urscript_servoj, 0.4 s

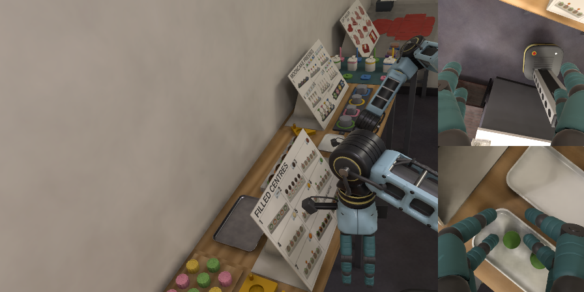R joints 54 78 -94 124 -144 39 -44, 419 -257 881, 46 19 -87, 39 -92 0, 31, tips 19 -24 131, 19 24 131, -19 24 131, -19 -24 131. L joints 152 76 -128 106 110 -108 119, 394 380 1225, 0 0 -100, 0 -100 0, 112, tips 19 66 131, 19 -66 131, -19 -66 131, -19 66 131. Torso joints 786. Base. Camera 427 865 1823, 30 -77 -56, -95 -23 -19
servoj([0.9511, 1.3577, -1.6448, 2.1589, -2.5189, 0.6842, -0.7594]) # right
rq_move(183) # right
set_thumb([0.019, -0.024, 0.131]) # right
set_index([0.019, 0.024, 0.131]) # right
set_middle([-0.019, 0.024, 0.131]) # right
set_ring([-0.019, -0.024, 0.131]) # right
servoj([2.6517, 1.3178, -2.2387, 1.8574, 1.9127, -1.8765, 2.0773]) # left
rq_move(0) # left
set_thumb([0.019, 0.066, 0.131]) # left
set_index([0.019, -0.066, 0.131]) # left
set_middle([-0.019, -0.066, 0.131]) # left
set_ring([-0.019, 0.066, 0.131]) # left
set_torso([0.786])
set_base([0.000, 0.000, 0.0000])

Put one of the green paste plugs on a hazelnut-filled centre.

servoj([0.9494, 1.3563, -1.6453, 2.1575, -2.5223, 0.6842, -0.7567]) # right
rq_move(206) # right
set_thumb([0.019, -0.019, 0.131]) # right
set_index([0.019, 0.019, 0.131]) # right
set_middle([-0.019, 0.019, 0.131]) # right
set_ring([-0.019, -0.019, 0.131]) # right
set_base([0.000, 0.000, -0.0002])
